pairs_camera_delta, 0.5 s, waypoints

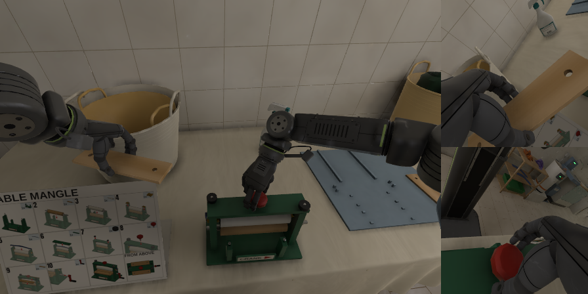R 102 138 529, 0 77 63, -65 48 -59, 56, tips 13 5 105, 20 73 105, 5 74 105, -8 34 56, -18 33 50. L -209 30 407, 1 78 63, -29 60 -74, 47, tips 13 -10 104, 20 -70 105, 5 -70 105, -8 -36 47, -18 -35 43. Base. Camera 663, 0 -77 -63

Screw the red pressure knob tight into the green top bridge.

R: position x=+0 y=+0 z=+0 rotation rx=-0.1 ry=+2.6 rz=+2.1 grip=-25 thumb thumb_x=+0 thumb_y=+7 thumb_z=+0 index index_x=+0 index_y=-9 index_z=+0 middle middle_x=+0 middle_y=-10 middle_z=+0 ring ring_x=+0 ring_y=+0 ring_z=+0 little little_x=+0 little_y=+0 little_z=+0 | L: position x=+0 y=+0 z=+0 grip=-15 thumb thumb_x=+1 thumb_y=-19 thumb_z=-3 index index_x=-1 index_y=+9 index_z=-1 middle middle_x=+0 middle_y=+9 middle_z=-2 ring ring_x=+0 ring_y=+1 ring_z=+0 little little_x=+0 little_y=+0 little_z=+0 | base forward=+0 left=+0 turn_left=+0.0
